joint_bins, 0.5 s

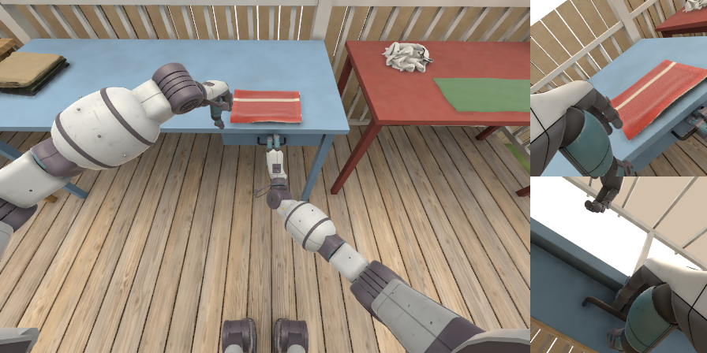R joints 42 13 -46 70 -119 -55 137, 796 -30 712, 98 3 -20, 20 0 98, 31, tips 21 32 153, 30 84 155, 6 84 154. L joints 74 47 -55 116 32 -70 49, 747 144 918, 17 -4 -98, -97 18 -17, 55, tips 21 -20 153, 30 -96 155, 6 -95 154. Torso joints 450. Base. Head 0 58. Camera 200 0 1392, 53 0 -85, 0 -100 0

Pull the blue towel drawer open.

128 128 128 128 128 128 128 46 128 131 129 128 123 128 128 125 128 128 128 128 128 128 128 128 118 128 128 128 128 128 128 128 128 128 128 128 128 128 128 128
